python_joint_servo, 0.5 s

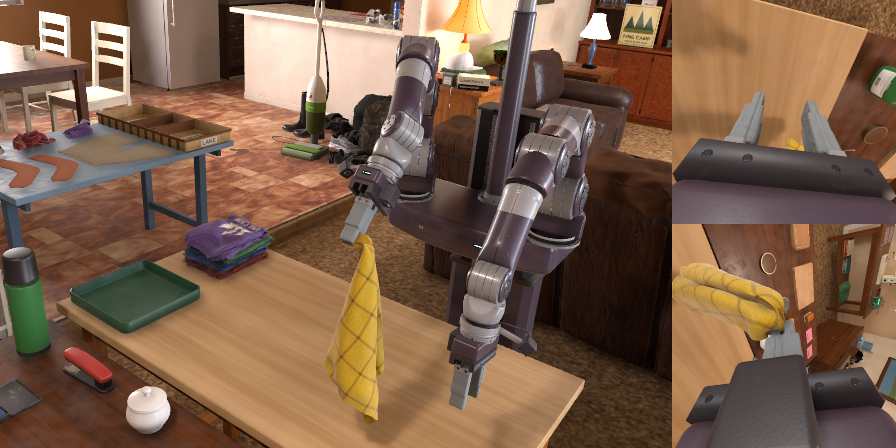R joints -26 7 31 81 -42 25 -32, 577 -8 1229, 70 2 -71, 71 1 70, 3. L joints 5 17 69 49 1 37 -95, 514 224 964, 14 0 -99, 99 -1 14, 47. Torso joints 803. Base. Camera 1432 581 1711, -74 -54 -40, -60 80 5
right.servo_j([-0.455, 0.120, 0.542, 1.408, -0.739, 0.440, -0.562])
right.gripper.move(0.003)
left.servo_j([0.079, 0.298, 1.210, 0.851, 0.010, 0.644, -1.664])
left.gripper.move(0.047)
torso.move(0.803)
base.move(0.000, 0.000, 0.000)

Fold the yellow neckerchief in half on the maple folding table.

right.servo_j([-0.454, 0.117, 0.544, 1.410, -0.741, 0.438, -0.561])
left.servo_j([0.078, 0.296, 1.211, 0.852, 0.009, 0.643, -1.663])
base.move(-0.001, -0.001, 0.000)
